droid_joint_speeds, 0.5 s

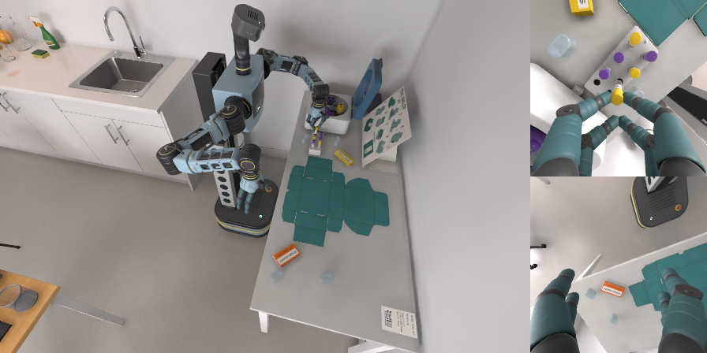R joints 99 128 -81 133 -83 106 115, 218 -472 271, 0 0 -100, 34 94 0, 112, tips 19 -66 131, 19 66 131, -19 66 131, -19 -66 131. L joints 52 50 -64 121 -113 97 -73, 390 167 122, 0 -1 -100, -73 -68 0, 10, tips 19 11 131, 19 -15 131, -19 -5 130, -19 6 130. Torso joints 715. Base. Camera 403 -987 1094, -16 59 -79, 97 25 -1

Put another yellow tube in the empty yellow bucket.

[0.00, 0.00, 0.00, 0.00, 0.00, 0.00, 0.00, 0.00, 0.000, 0.000, 0.000, 0.000, 0.000, 0.000, 0.000, 0.000, 0.000, 0.000, 0.000, 0.000, 0.33, 0.27, 0.22, -0.18, 0.44, 0.20, -0.52, 1.00, 0.000, 0.000, 0.000, 0.000, 0.000, 0.000, 0.000, 0.000, 0.000, 0.000, 0.000, 0.000, 0.000, 0.000, 0.000, 0.000]
